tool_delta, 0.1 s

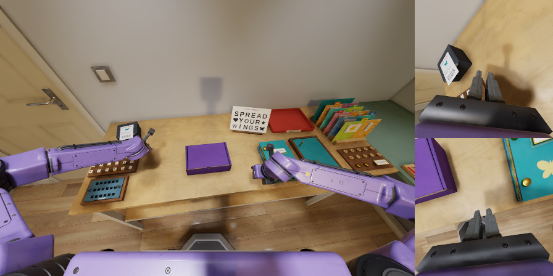R 222 576 268, -2 95 30, 100 1 2, 13. L -340 599 458, -23 72 66, 64 62 -45, 13. Base. Head 0 50. Camera 1501, 0 77 64, 100 0 0

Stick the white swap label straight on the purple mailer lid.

R496540494499484502500 L453459524529508529500 B500500500 E500500
